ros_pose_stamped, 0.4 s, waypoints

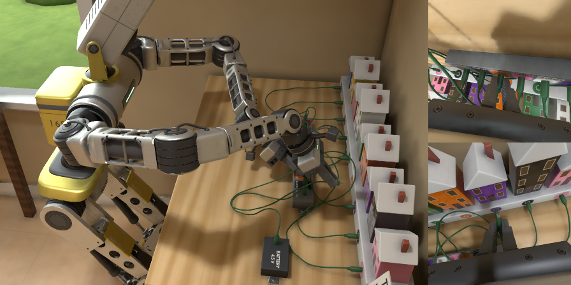R 659 -139 129, 62 -1 -79, -1 -100 1, 11. L 595 -15 50, 78 -29 -55, 35 94 0, 11. Base. Camera 508 -1078 951, -12 78 -61, 99 14 -2
right_pose: {position: {x: 0.6592, y: -0.1393, z: 0.1292}, orientation: {x: 0.945, y: -0.001, z: 0.327, w: 0.004}}
right_gripper: {position: 0.0110}
left_pose: {position: {x: 0.5948, y: -0.0152, z: 0.0498}, orientation: {x: 0.154, y: 0.867, z: -0.084, w: 0.467}}
left_gripper: {position: 0.0111}
base: {forward: 0.0000, left: 0.0000, turn_left: 0.000}

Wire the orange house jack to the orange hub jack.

right_pose: {position: {x: 0.6608, y: -0.1396, z: 0.1283}, orientation: {x: 0.945, y: -0.002, z: 0.326, w: 0.004}}
right_gripper: {position: 0.0000}
left_pose: {position: {x: 0.5941, y: -0.0144, z: 0.0411}, orientation: {x: 0.156, y: 0.872, z: -0.081, w: 0.456}}
left_gripper: {position: 0.0000}
base: {forward: -0.0005, left: -0.0001, turn_left: 0.000}
